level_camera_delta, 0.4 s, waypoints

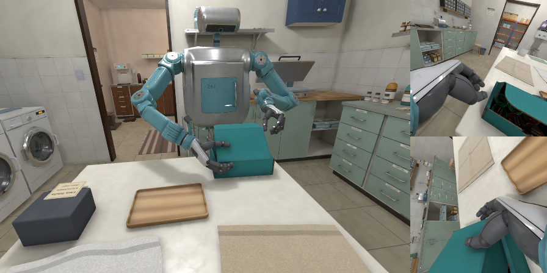R 76 297 595, 99 7 14, 6 64 -77, 61, tips 16 9 124, 21 85 125, 4 85 125. L 263 255 743, -51 58 -63, -77 0 63, 12, tips 15 -33 124, 22 -60 126, 4 -61 125. Base. Camera 384, -1 35 94, 100 2 0

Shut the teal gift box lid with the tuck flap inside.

R500500500501499500499t498500500m500500500 L440450510515512487499t500499500i500500500 B499500500
